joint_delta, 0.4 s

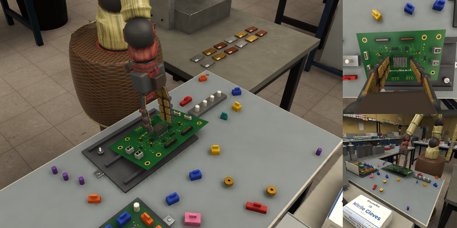R joints 28 -2 39 112 18 21 -47, 451 -188 955, 22 1 -98, 4 -100 0, 62. Torso joints 253. Base. Camera 994 -690 1610, -53 55 -65, 71 70 1

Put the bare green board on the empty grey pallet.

R498512515491516483485460 B500500500
